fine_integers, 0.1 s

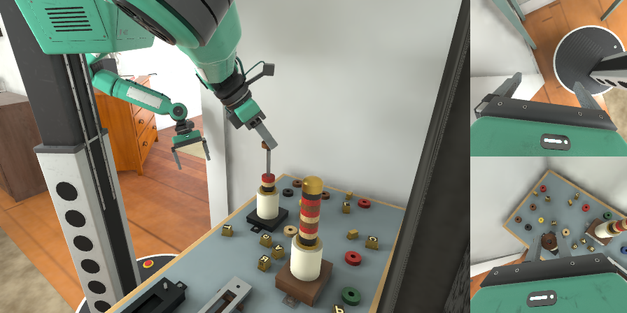R 461 -103 1011, 55 14 -82, 26 -97 1, 31. L 166 264 777, 29 -28 -92, -88 -46 -14, 110. Base. Camera 451 -747 1254, -11 91 -40, 99 10 -3
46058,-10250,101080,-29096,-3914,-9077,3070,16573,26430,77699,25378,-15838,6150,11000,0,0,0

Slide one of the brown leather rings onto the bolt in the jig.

45711,-10373,100167,-28745,-3833,-9779,2090,16564,26409,77705,25379,-15840,6156,11000,-3,-1,5
